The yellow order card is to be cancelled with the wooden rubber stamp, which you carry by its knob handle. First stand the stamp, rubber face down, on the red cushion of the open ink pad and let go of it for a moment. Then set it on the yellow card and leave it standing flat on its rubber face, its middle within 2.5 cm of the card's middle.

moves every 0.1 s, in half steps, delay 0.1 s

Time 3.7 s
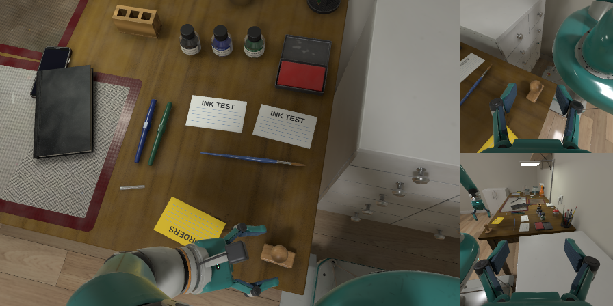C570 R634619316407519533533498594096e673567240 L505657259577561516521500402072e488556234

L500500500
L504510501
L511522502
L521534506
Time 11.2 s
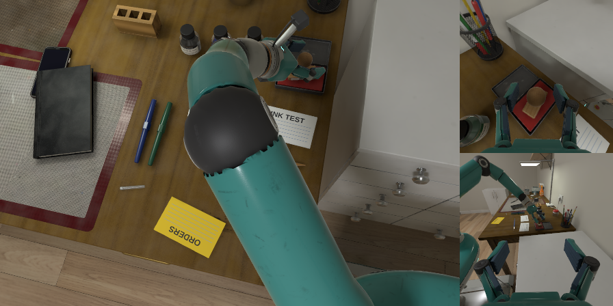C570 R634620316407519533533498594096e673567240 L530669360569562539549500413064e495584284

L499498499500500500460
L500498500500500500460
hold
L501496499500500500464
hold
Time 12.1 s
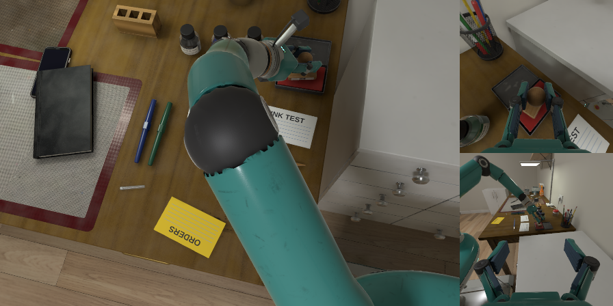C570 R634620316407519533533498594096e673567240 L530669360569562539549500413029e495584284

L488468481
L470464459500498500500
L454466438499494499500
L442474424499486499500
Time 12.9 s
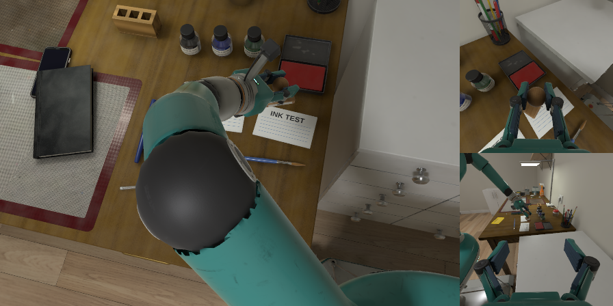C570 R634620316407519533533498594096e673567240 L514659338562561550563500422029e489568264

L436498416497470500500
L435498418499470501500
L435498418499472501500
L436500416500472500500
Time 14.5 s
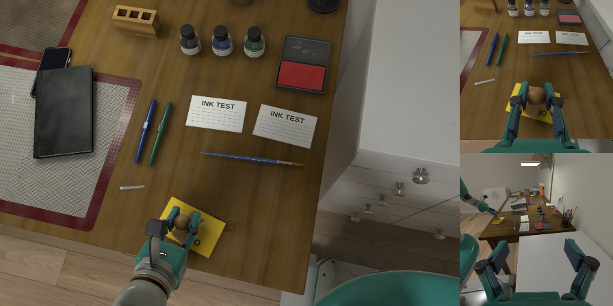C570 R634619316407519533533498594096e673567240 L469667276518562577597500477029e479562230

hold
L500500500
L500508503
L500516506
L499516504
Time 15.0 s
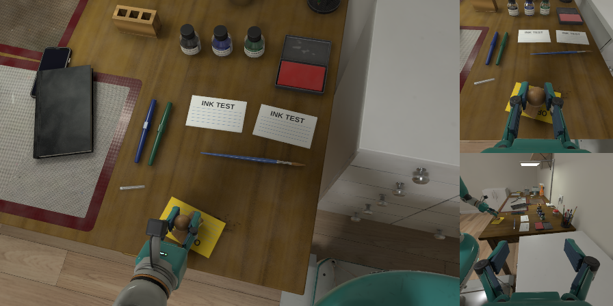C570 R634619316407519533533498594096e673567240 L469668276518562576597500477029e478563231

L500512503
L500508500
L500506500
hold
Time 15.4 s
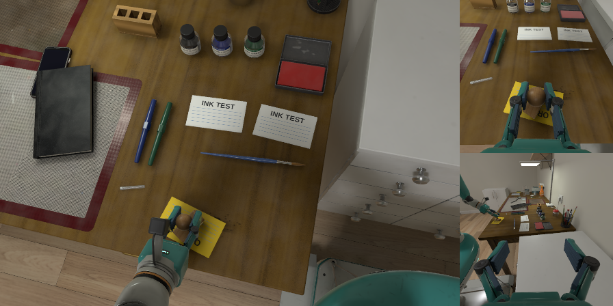C570 R634619316407519533533498594096e673567240 L469672277518562577597500477029e475566231

hold
L500498500
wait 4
L500498500500500500531
hold
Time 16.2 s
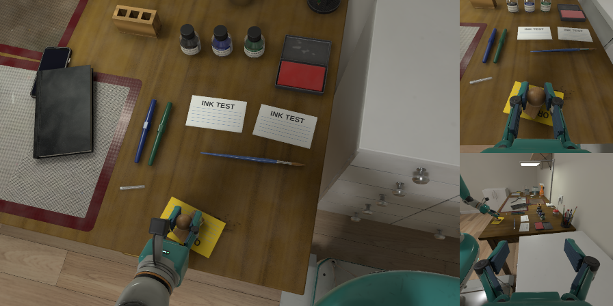C570 R634619316407519533533498594096e673567240 L469672277518562576597500477029e475566231

hold
hold
hold
hold
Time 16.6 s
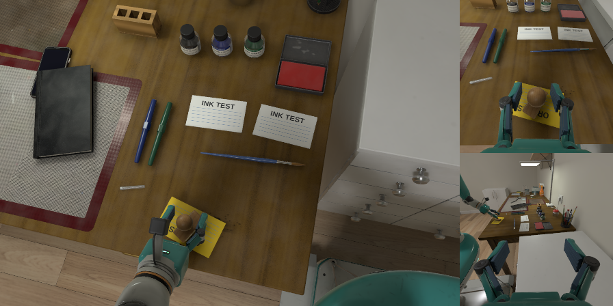C570 R634619316407519533533498594096e673567240 L469672277518562576597500477059e475566231

hold
hold
L498490496500500500512
L497474486
L495454479
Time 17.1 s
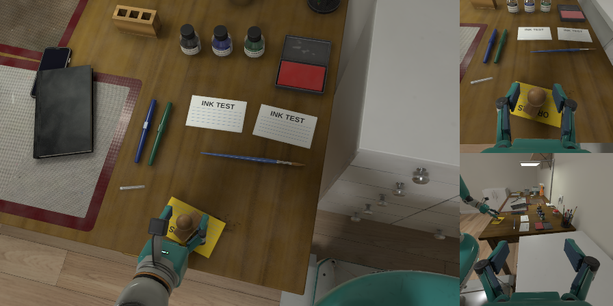C570 R634619316407519533533498594096e673567240 L468670276518562576597500477063e476565231

L493434475
L493420478
L495416482
L497422486
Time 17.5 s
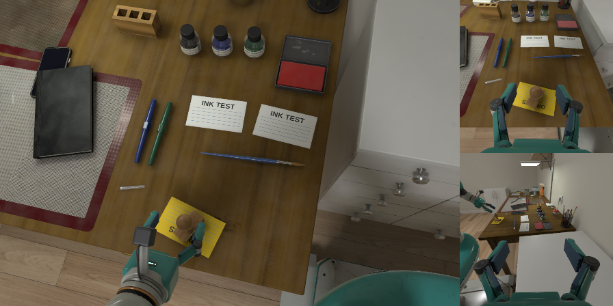C570 R634619316407519533533498594096e673567240 L467653271518562576597500477072e491554228

L498438490
L498460496
L499482499
hold
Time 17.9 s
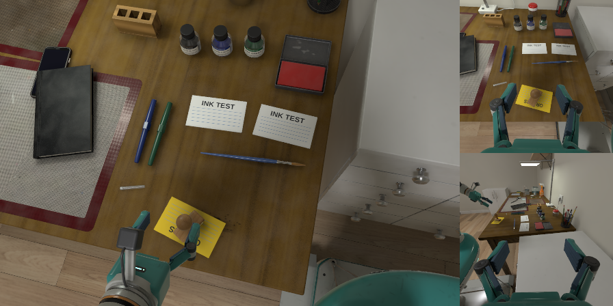C570 R634620316407519533533498594096e673567240 L467644269518562576597500477072e498550227

hold
hold
hold
hold
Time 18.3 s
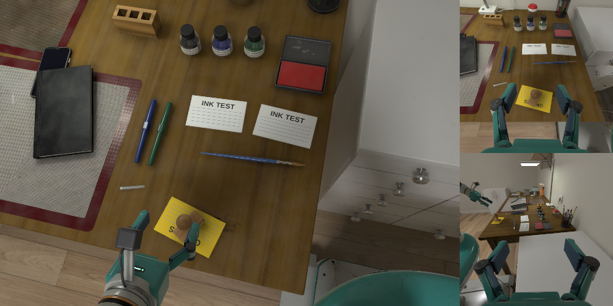C570 R634619316407519533533498594096e673567240 L467644269518562577597500477072e498550227

hold
hold
hold
hold
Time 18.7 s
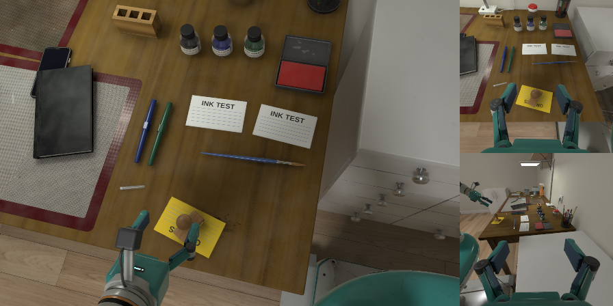C570 R634619316407519533533498594096e673567240 L467644269518562577597500477072e498550227

done
